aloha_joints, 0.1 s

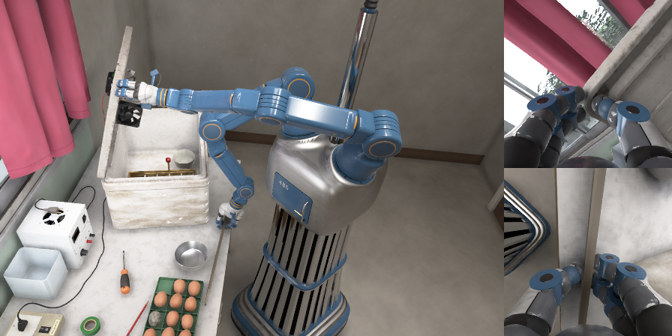R joints 40 101 -9 100 2 -55 2, 262 -262 27, 35 -16 -92, 67 -65 36, 4, tips 0 -14 116, 15 13 118, -15 10 119. L joints -43 88 27 49 6 -38 -3, 524 -487 659, 70 -71 8, -44 -51 -73, 7, tips 0 16 114, 15 -13 116, -15 -14 116. Torso joints 433. Camera 1001 630 1357, -53 -54 -65, -75 65 7
[-0.745, 1.532, 0.476, 0.859, 0.104, -0.655, -0.057, 0.06, 0.000, 0.016, 0.114, 0.015, -0.013, 0.116, -0.015, -0.014, 0.116, 0.690, 1.759, -0.158, 1.739, 0.033, -0.954, 0.043, 0.03, 0.000, -0.014, 0.116, 0.015, 0.013, 0.118, -0.015, 0.010, 0.119, 0.433]

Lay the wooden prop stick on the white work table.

[-0.745, 1.531, 0.476, 0.861, 0.104, -0.656, -0.058, 0.00, 0.000, 0.013, 0.113, 0.015, -0.011, 0.115, -0.014, -0.012, 0.115, 0.692, 1.759, -0.159, 1.739, 0.031, -0.955, 0.044, 0.00, 0.000, -0.015, 0.116, 0.015, 0.014, 0.118, -0.015, 0.011, 0.118, 0.433]
